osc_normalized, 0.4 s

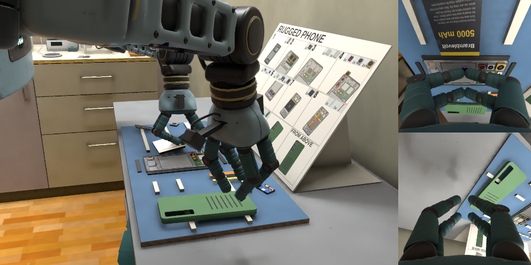R 448 -291 115, 17 10 -98, -50 87 0, 12, tips 18 -14 131, 19 14 131, -19 14 131, -19 -14 131. L 416 20 40, -1 -26 -97, 100 -1 -1, 0, tips 19 8 109, 19 -8 109, -19 -6 108, -19 6 108. Base. Camera 264 -749 384, 23 90 -36, 97 -24 2

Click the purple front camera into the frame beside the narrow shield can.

[0.000, -0.002, 0.000, 0.000, 0.000, 0.000, 0.79, 0.000, 0.000, 0.000, 0.000, 0.000, 0.000, 0.000, 0.000, 0.000, 0.000, 0.000, 0.000, 0.315, -0.261, -0.050, 0.011, 0.001, 0.006, 1.00, 0.000, 0.000, 0.000, 0.000, 0.000, 0.000, 0.000, 0.000, 0.000, 0.000, 0.000, 0.000, 0.000, 0.000, 0.000]
